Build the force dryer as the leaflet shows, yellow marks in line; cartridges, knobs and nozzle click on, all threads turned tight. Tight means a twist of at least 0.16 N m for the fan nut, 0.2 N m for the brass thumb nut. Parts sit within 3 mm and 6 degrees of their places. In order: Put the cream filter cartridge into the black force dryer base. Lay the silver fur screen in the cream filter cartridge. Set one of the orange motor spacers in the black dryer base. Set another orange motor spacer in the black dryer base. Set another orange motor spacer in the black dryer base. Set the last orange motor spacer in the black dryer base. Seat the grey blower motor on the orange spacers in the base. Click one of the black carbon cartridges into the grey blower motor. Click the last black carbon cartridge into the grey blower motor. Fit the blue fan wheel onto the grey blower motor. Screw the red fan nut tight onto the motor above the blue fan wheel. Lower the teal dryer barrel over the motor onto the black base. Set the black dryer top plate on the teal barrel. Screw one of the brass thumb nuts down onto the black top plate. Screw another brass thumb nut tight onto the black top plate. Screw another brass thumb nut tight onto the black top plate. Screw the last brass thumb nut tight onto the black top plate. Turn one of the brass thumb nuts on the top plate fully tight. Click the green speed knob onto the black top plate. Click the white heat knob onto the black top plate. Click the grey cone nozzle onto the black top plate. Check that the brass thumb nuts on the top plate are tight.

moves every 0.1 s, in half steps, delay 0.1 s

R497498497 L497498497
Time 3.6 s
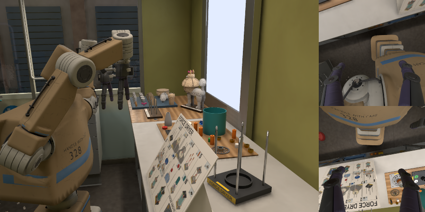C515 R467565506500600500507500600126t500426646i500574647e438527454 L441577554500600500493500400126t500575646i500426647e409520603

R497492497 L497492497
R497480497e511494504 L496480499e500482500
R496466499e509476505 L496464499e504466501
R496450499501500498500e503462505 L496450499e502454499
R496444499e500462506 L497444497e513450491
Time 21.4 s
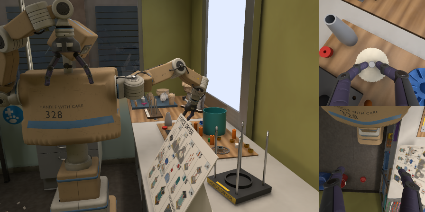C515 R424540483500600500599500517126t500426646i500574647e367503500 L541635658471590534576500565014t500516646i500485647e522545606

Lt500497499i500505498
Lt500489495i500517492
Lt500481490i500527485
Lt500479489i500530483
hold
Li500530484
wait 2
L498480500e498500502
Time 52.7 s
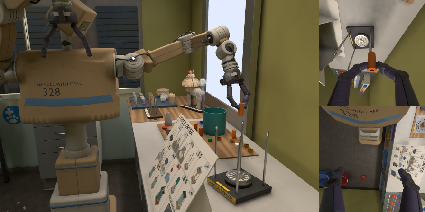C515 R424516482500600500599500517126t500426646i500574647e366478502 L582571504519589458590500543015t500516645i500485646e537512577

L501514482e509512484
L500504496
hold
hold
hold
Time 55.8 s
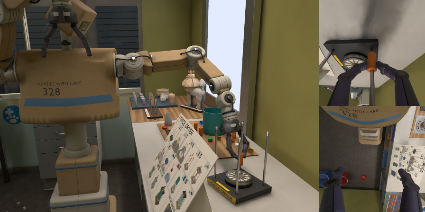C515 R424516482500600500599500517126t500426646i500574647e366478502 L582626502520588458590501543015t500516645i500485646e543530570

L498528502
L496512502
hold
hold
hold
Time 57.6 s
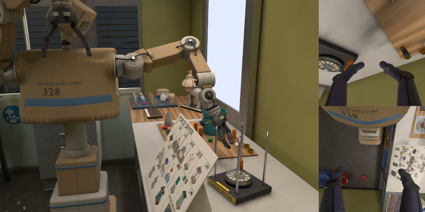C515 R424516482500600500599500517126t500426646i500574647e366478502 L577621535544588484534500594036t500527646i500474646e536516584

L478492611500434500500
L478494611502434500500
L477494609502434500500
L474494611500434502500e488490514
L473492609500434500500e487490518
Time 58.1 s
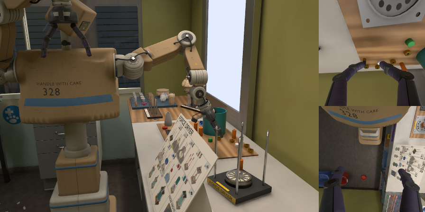C515 R424516482500600500599500517126t500426646i500574647e366478502 L572620565546588511476500597036t500527646i500474646e532511588

L472492613500434500500
L472492611500434500500
L470492611500434502500
L469494607502436502500
L471496607502436500500
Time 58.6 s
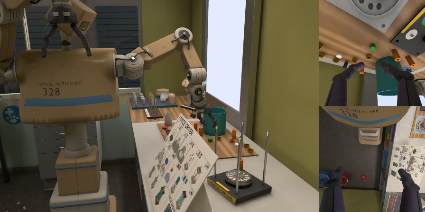C515 R424516482500600500599500517126t500426646i500574647e366478502 L565618594531588535426500567036t500527646i500474646e528508592

L471500605500440500500
L478518575500458500500
L487534542500476500500
L495526516500490500500
hold
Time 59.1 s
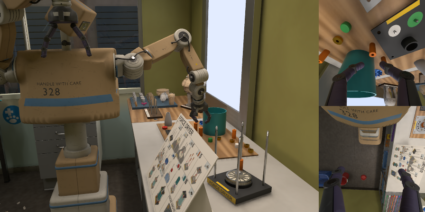C515 R424516483500600500599500517126t500426646i500574647e366478502 L559623613516588544406500534036t500527646i500474646e528511594

L498498500
hold
L498500500
L498518500t500495499i500508498
L498538500t500497500i500503500
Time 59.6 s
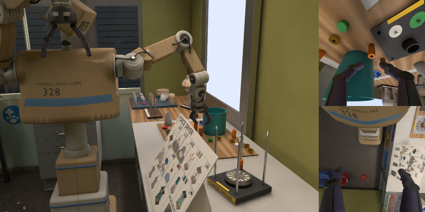C515 R424516482500600500599500517126t500426646i500574647e366478502 L559625613516588544406500533036t500527646i500474646e529513594

L498546502t500493498i500511497
L498540500500502500500t500501501i500499501
L498524500t500501501i500498501
Li500495502
hold
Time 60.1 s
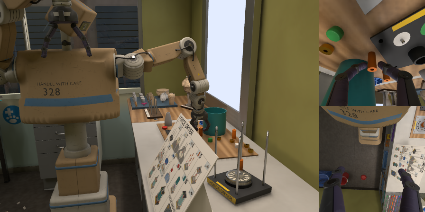C515 R424516482500600500599500517126t500426646i500574647e366478502 L559634613516588544406500534028t500523646i500478646e533519591

Lt500495500i500504500
Li500505500
Lt500495500
Lt500495500i500505500
Lt500495500i500505500
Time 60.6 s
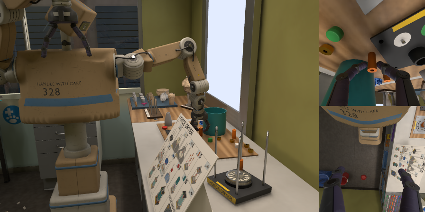C515 R424516482500600500599500517126t500426646i500574647e366478502 L559634613516588544406500534020t500519646i500482647e533519591

Lt500495500i500505500
Lt500496498i500507497
Lt500488494i500519491
Lt500481490i500529484
Lt500479490i500530485
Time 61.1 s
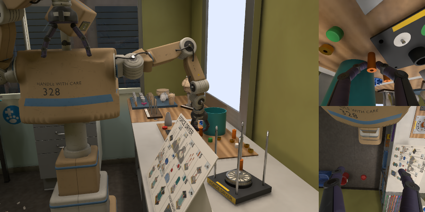C515 R424516482500600500599500517126t500426646i500574647e366478502 L559634613516588544406500534015t500516646i500484646e533519591

hold
Li500529485
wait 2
L501482476500520500500e494492506
L504468450500542500500
L508456430500558500500
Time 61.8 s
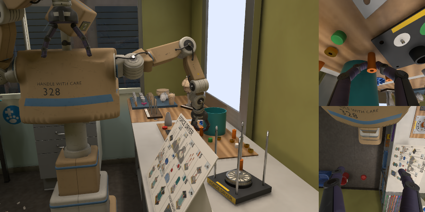C515 R424516482500600500599500517126t500426646i500574647e366478502 L560631608522588542412500547014t500515645i500485646e531517592

L511450420500566500500
L513448416500572500500
L513448414500574500500
L513448416500572500500
L513448414498572500500e467472523
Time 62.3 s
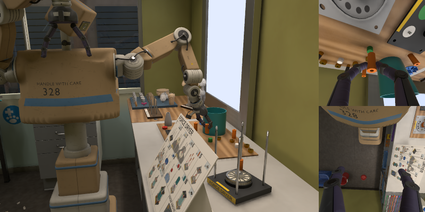C515 R424516482500600500599500517126t500426646i500574647e366478502 L565619585542588521457499590014t500515645i500485646e526506594

L511450416498572500500
L511448416498572500500
L507448414500574498500
L505448414500572498500
L501448414498572500500
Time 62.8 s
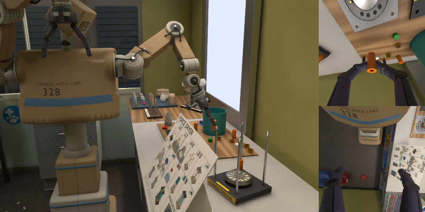C515 R424516482500600500599500517126t500426646i500574647e366478502 L568606562546588491521499598014t500515645i500485646e518500599

L499448416498572502500
L495448414500572500500
L493448412500572500500
L489448412498572500500
L487448410498572500500
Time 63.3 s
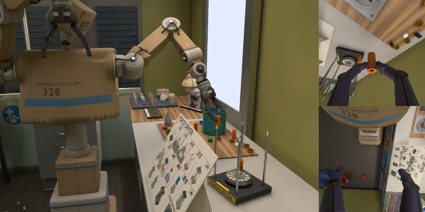C515 R424516482500600500599500517126t500426646i500574647e366478502 L566593538531589465575499566014t500515645i500485646e516496597

L483448408498574500500
L481448409500572500500
L479448409500572500500
L477448409498572500500
L477448409498572500500
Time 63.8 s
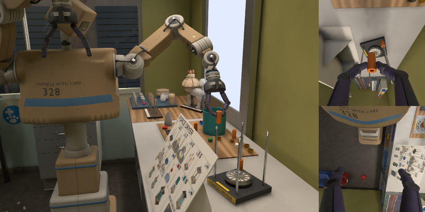C515 R424516482500600500599500517126t500426646i500574647e366478502 L561580513503589454600500505014t500515645i500485646e523493585

L477448409498570500500
L477450407500570500500
L477458413500566500500
L480488435498550502500
L487518462498530502500
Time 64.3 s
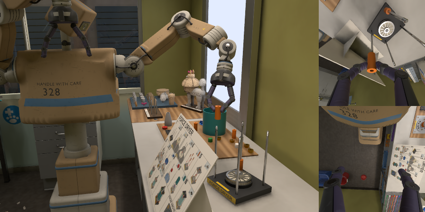C515 R424516482500600500599500517126t500426646i500574647e366478502 L556571490476589461586500449014t500515645i500485646e529492561

L494520486498514500500
hold
hold
hold
L496504502498500500500
